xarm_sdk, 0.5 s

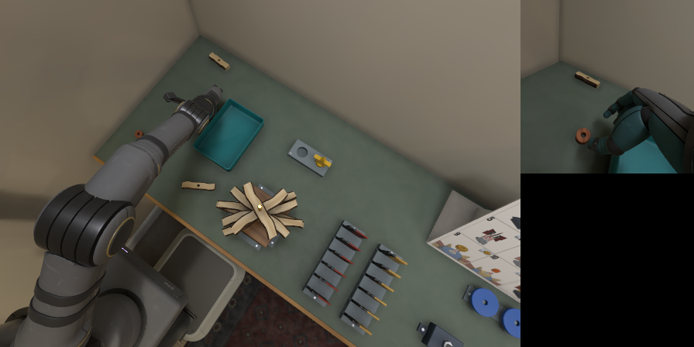R 648 215 62, 4 42 -91, 100 -9 0, 25, tips 12 14 104, 13 65 106, 5 36 62. Base. Camera 417 -138 729, 19 13 -97, 57 -82 0
arm.set_servo_cartesian([647.8, 214.5, 61.5, 179.8, -25.0, 84.9])
arm.set_gripper_position(259)
arm.move_thumb(12.1, 13.5, 104.4)
arm.move_index(12.8, 64.9, 105.9)
arm.move_middle(5.1, 36.5, 62.3)
base.move(0.0, 0.0, 0.0)

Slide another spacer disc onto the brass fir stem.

arm.set_servo_cartesian([648.8, 234.4, 13.6, 179.7, -25.0, 82.7])
arm.move_thumb(12.2, 13.6, 104.4)
arm.move_middle(4.8, 36.6, 61.6)
